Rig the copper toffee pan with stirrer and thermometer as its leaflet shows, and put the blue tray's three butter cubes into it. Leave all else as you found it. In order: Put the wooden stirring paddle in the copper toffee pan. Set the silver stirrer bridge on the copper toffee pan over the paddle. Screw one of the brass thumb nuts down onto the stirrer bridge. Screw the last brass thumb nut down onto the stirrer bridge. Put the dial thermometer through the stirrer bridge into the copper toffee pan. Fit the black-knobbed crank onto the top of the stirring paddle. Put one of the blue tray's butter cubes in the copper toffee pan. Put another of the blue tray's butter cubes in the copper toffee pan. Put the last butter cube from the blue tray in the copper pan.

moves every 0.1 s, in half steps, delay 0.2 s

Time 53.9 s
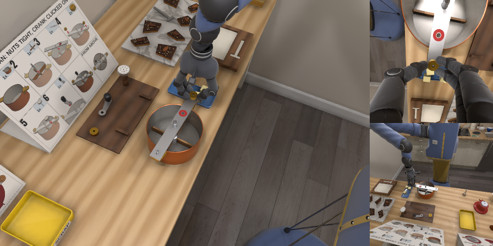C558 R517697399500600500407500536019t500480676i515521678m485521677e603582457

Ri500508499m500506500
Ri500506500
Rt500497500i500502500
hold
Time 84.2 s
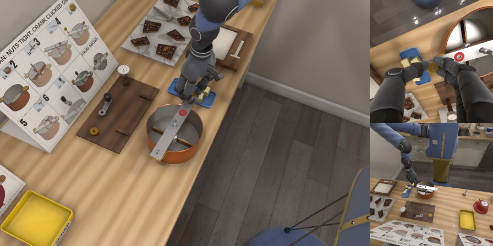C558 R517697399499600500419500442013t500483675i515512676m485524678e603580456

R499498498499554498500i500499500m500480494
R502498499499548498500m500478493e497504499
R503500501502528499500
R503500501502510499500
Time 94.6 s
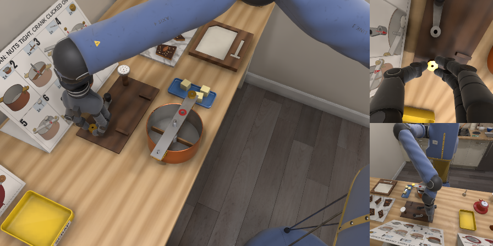C558 R437710375500600500598500483015t500480676i515517678m485517678e543591393

hold
R503492497500498500500
R512468493501484502500
R525446487502468504500
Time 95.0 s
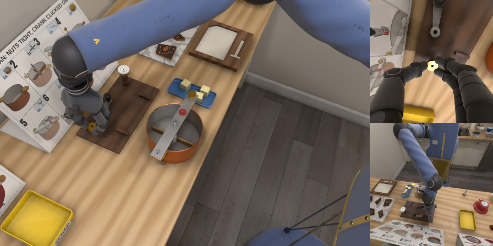C558 R437710375500600500599500483015t500480676i515517678m485517678e543590393

R536440483501454508500
R541446478502444510500
R543452480505440513500
R545460477506440515500e548434526
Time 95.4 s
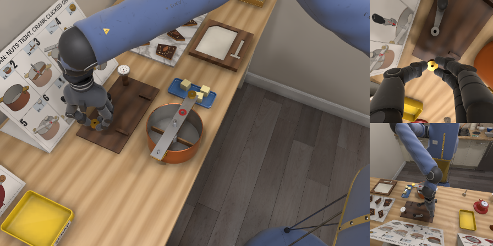C558 R442700372495600500599504511015t500480676i515517678m485517678e551576399

R547466478508442514500
R547468478510442513500
R547472478509440511500
R547476478509440507500e533478532
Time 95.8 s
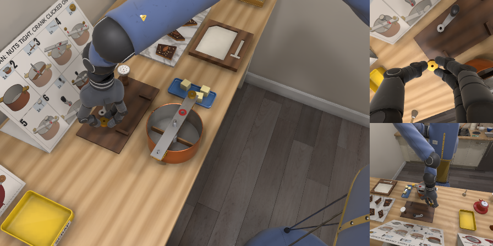C558 R452692368484599503583512554015t500480676i515517678m485517678e562561403

R547480478512440502500e525486524
R548484480512440497500e521476504
R548486475510442494500e516468487
R548486475511442489500e512472482
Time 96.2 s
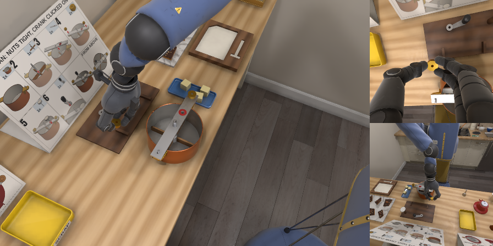C558 R462687364478598502549509587015t500480676i515517678m485517678e570554407

R549490477509442485500e504496498
R550494479506440482500e499498498
R552496478503440481500
R552496474504442483500
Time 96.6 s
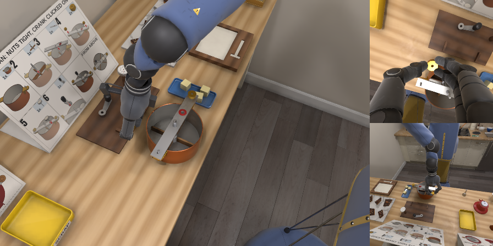C558 R473685359486599501506500600015t500480676i515517678m485517678e573549405

R557496471505442485500
R561498470501442487500
R558502473501454491500
R552508478500470496500
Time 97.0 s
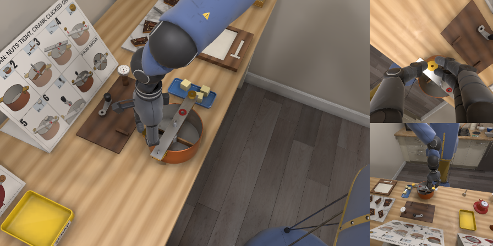C558 R485685353497600500461498592015t500480676i515517678m485517678e575542399

R531506485498484496500
R510500494
hold
hold
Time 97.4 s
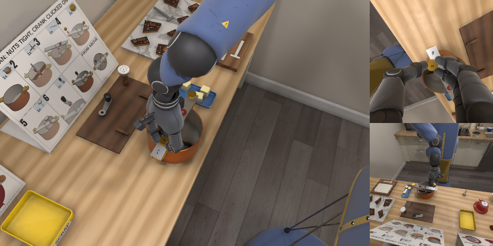C558 R494687350500600500443500582015t500480676i515517678m485517678e576541399

hold
hold
R492506492
R482516488
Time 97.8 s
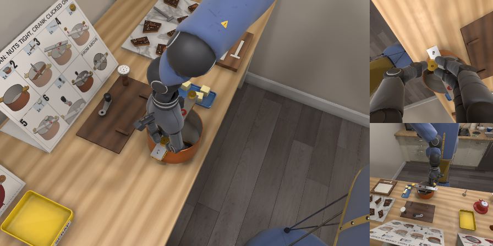C558 R494687350501600500443501582015t500480676i515517678m485517678e576541399

R481518486
R485514489
R491506493501500502500
R497502497t500511496i500490496
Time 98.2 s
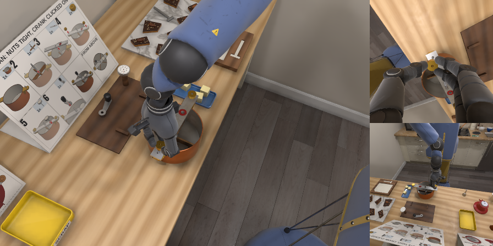C558 R490691348501600500443501582015t500480676i515517678m485517678e572544397

R501506497
R501512497
R500514496
R500512496
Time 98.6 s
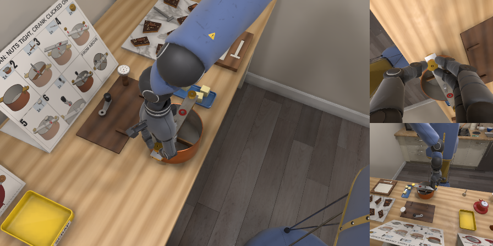C558 R490693348500600500443500582015t500480676i515517678m485517678e570545397

hold
R501500497
hold
hold
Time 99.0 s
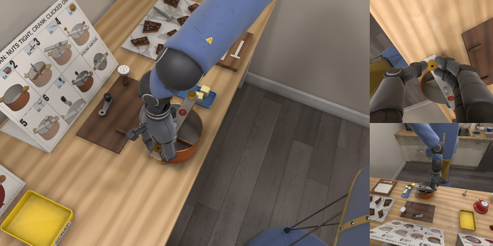C558 R490695348500600500443500582015t500480676i515517678m485517678e570546397

R501502497t500516494i500487494m500487495
R501506497t500517493i500486494
R501508497i500485494m500486494
R500508496500504500500t500517493
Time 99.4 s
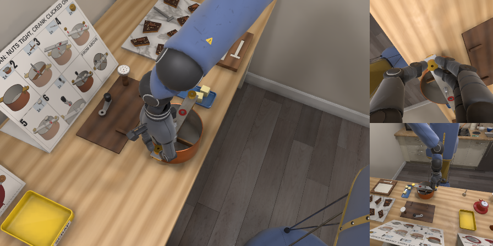C558 R490696348500600500443500582014t500480676i515516677m485517678e569547397

R500504496500522500500
R498500496500546500500e494518511
R498500496500572500500
R498500494502588499500
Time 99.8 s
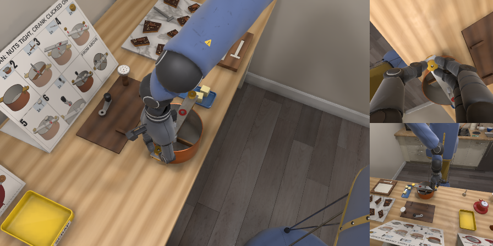C558 R490697348500600500459500591014t500480676i515516677m485516677e568549398

R496500495500596500500
R496500495500600500500
R496500495500600500500e488540529
R496500495500598500500
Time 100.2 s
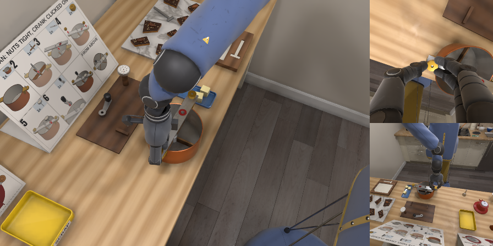C558 R489697348500600500528500596014t500480676i515516677m485517677e567556406

R496500495500598500500
R494500496500598500500e489540524
R494500496500598500500
R497500497500598500500
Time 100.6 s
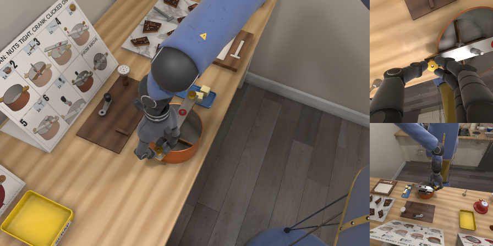C558 R489697348500600500586500551014t500481676i515517677m485517677e566564412

R497500497500598500500e491538521
R497500497500600500500
R497500497500600500500
R498500496500598500500e495536519
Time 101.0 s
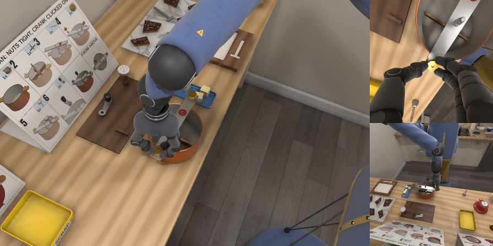C558 R489697348500600500598500478014t500481676i515517677m485517677e565571417

R498500496500596500500
R499500498502598499500
R499500498502600499500e493534514
R499500498500598500500
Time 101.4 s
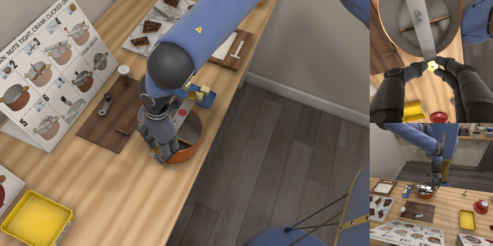C558 R489697349500600500549500413014t500481676i515517677m485517677e564578421

R499500498500596500500
R499500498500596500500e496528510
R501500497500596500500
R501500497502594499500
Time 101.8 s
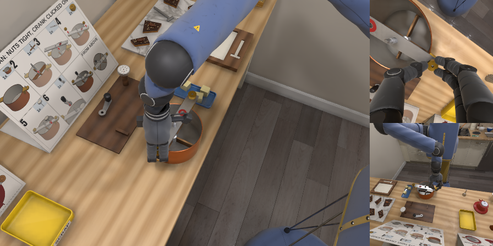C558 R489697349500600500487500401014t500481676i515517677m485517677e563584424

R501500497502594499500
R501500497500594500500e494528507
R501500497500592500500e497514503
R501500497500590500500e500490496
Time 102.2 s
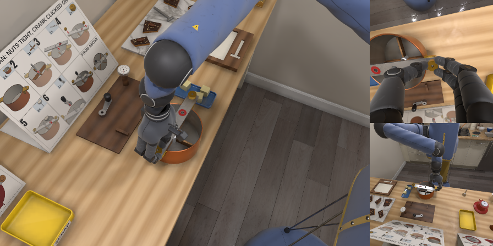C558 R490697349500600500420500441014t500481676i515517677m485517677e562590426

R501500497500586500500e500490494
R503500497502572499500e501482491
R501500497500558500500e505464485
R501500497500532500500
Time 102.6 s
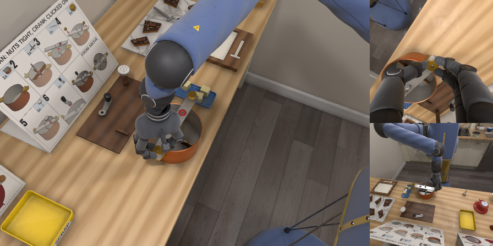C558 R490697348500600500400500491014t500481676i515516677m485517677e562587424

R502498499500510500500
hold
hold
Rt500509497i500493498m500493498e498496496
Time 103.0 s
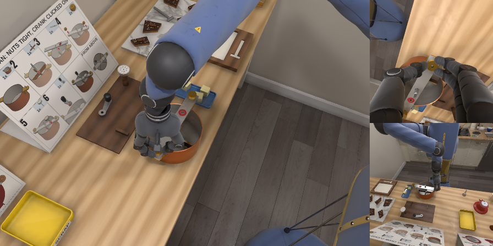C558 R490697348500600500400500505014t500481676i515516677m485517677e563583423

Rt500499500i500499500m500499500e501484491
Rt500498500i500501500m500501500
Rt500498500i500503500m500503500
Rt500497500i500504500m500504500
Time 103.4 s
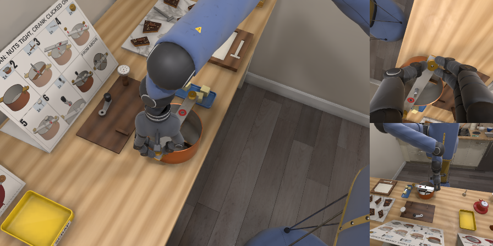C558 R490697348500600500400500505017t500479676i515518678m485518678e563581422

Rt500492500i500509500m500509500
Ri500510500m500509500
Ri500509500
Ri500503500
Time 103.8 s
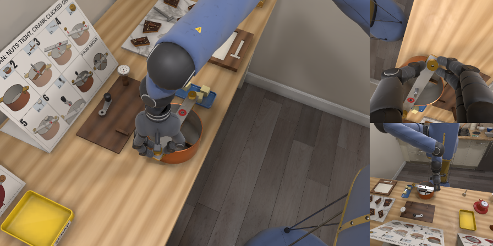C558 R490697349500600500400500505031t500472676i515526678m485525678e564581422

hold
Re500494496
Re501484491
hold
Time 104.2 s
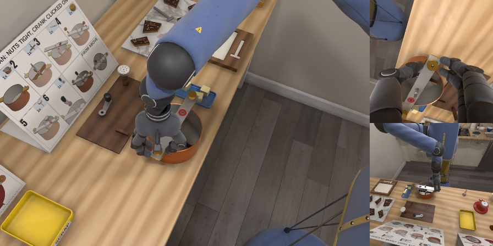C558 R490697348500600500400500505036t500470676i515529678m485528678e564580422

hold
R501498497500488500500
R501496497500466500500e501488493
R501496497500440500500
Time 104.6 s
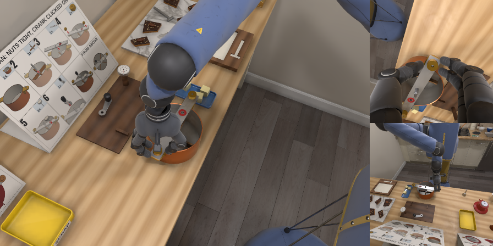C558 R490697348500600500400500501036t500470676i515529678m485529678e564578421

R500496500500420500500e503476488
R500496500500410500500
R499496498500412500500
R498496496500416500500
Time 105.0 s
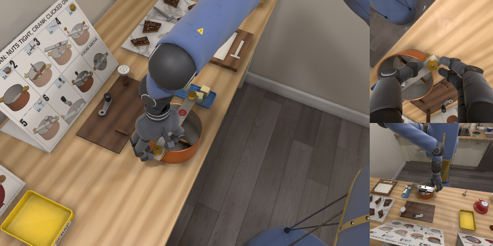C558 R490697349500600500415500447036t500470676i515529678m485529678e565572418

R499498498500416500500
R499498498498410501500
R497496499501406502500
R498496496501404502500e502474480
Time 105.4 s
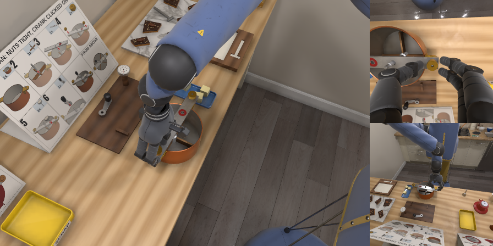C558 R489696349500600500466500406036t500470676i515529678m485529678e566568415

R500498496500406500500
R498498496500402500500e503470475
R498498496500402500500
R500496494498400501500e503470471
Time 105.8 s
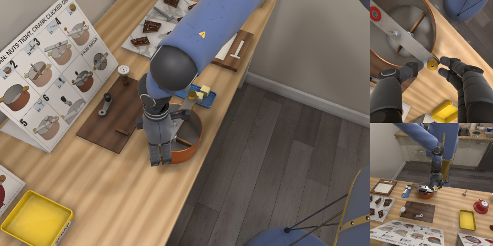C558 R489697349500600500539500408036t500470676i515529678m485529678e566561410

R500498494498400501500
R500496496501400502500e503470466
R500498496501402502500
R501496493498402501500e503470466
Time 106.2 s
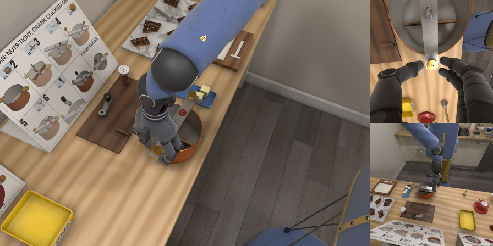C558 R488696348500600500592500462036t500470676i515529678m485529678e567553403

R502498495498400501500
R503496497500400500500
R503498497500400500500e502474458
R503498497498400501500
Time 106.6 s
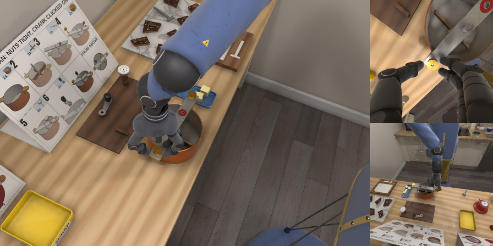C558 R489696348500600500593500536036t500470676i515529678m485529678e568546394

R505498496498400501500e504474457
R505498496498400501500
R503496497501400502500
R504498498501400502500e501478452
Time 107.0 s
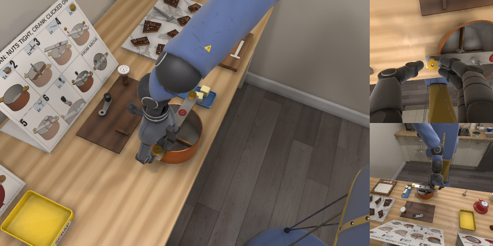C558 R489696347501600500532500595036t500470676i515529678m485529678e570539384

R504498498498402501500
R504498498498400501500e500484452
R503500501500408500500e498490464
R502500499500424500500e494510511
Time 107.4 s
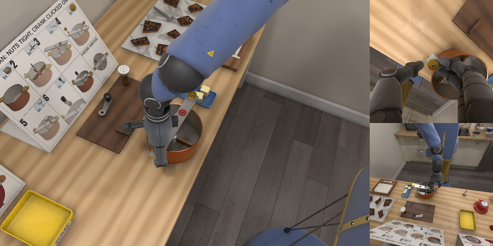C558 R490697347500600500466500594036t500470676i515529678m485529678e571534373

R500498500500448500500e494520542
R500498500500476500500
hold
R502498495
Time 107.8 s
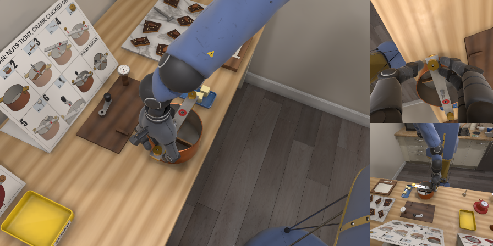C558 R490697348500600500431500573036t500470676i515529678m485529678e571535376

hold
hold
Rt500501500i500498500m500499500
Rt500504500i500495500m500496500
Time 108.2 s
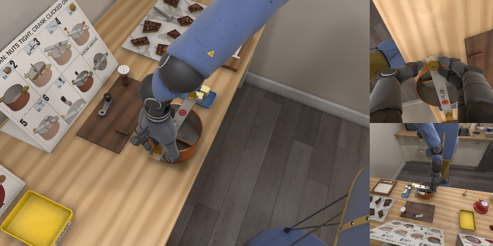C558 R490697348500600500431500573036t500470676i515529678m485529678e571535376

hold
Rt500504500i500495500m500496500
Rt500504500i500495500m500496500
Ri500495500m500496500
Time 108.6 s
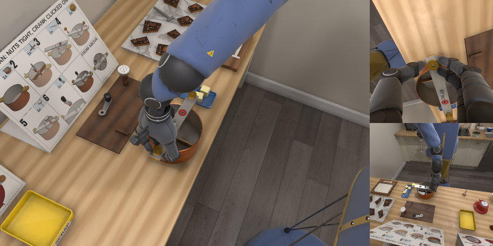C558 R490697348500600500431500573028t500474676i515524678m485525678e571535376

Rt500504500i500495500m500496500
Rt500504501i500501500m500496501
Rm500496501
Rt500504500m500496500
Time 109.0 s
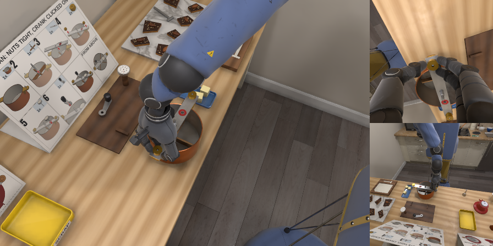C558 R490697348500600500431500573020t500479677i515522678m485520678e571535376

Rt500500499m500494500
R501498497500518500500t500506498i500495498m500495498e494522537
R500498496500542500500t500512495i500489496m500491496e490542574
R498498496500570500500t500519492i500484494m500486493
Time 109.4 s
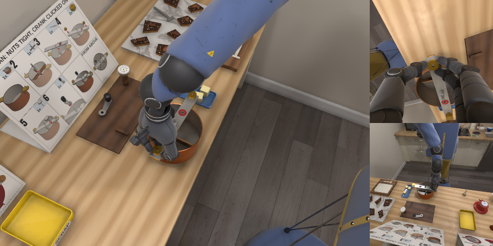C558 R490697348500600500435500576018t500480676i515523678m485518679e570537379

R498498496500592500500t500518492m500485494
R498496494502600499500i500486496
R498496496502600499500m500487495
R497496497502602499500
